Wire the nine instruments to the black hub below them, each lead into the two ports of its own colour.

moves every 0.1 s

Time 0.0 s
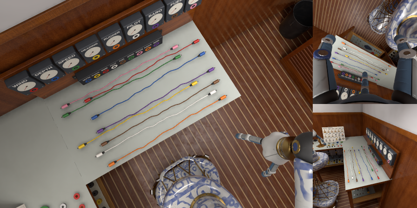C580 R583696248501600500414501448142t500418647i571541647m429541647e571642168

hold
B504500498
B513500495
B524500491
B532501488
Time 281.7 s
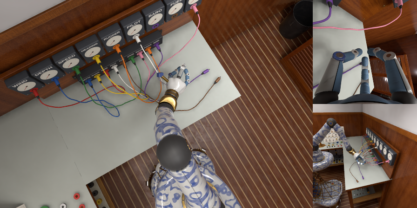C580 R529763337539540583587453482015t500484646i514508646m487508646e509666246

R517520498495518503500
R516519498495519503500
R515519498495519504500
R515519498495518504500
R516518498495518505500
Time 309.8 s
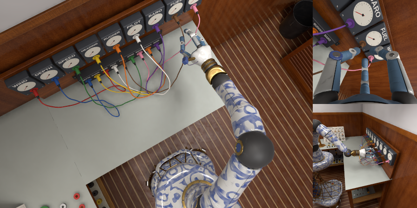C580 R530725359452519586570449550030t500477647i520511647m480511646e562658244

R512476451487500494500t500483500i515509500m485509500
R512477452486500494500t500482500i516509500m484509500
R512478456487500494500t500483500i516509500m484509500
R510481462488501494500t500487500i513507500m487507500
R507487472491501496500
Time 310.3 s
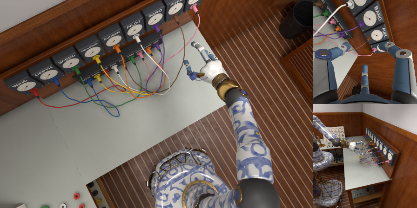C580 R535714336456542580565454560080t500451647i541524647m459524647e553643218

R505491483494500498500
R503496493
R501499498
hold
hold
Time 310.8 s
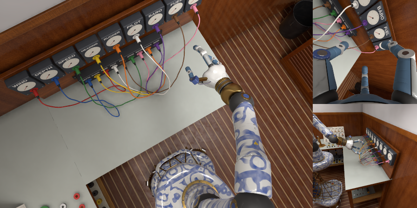C580 R537712331457546577564456562088t500448647i545526647m455526647e551641213

hold
hold
hold
hold
hold
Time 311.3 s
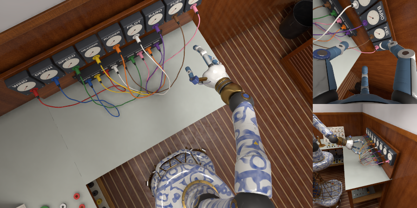C580 R537712331457546577564456562088t500448647i545526647m455526647e551641213

done
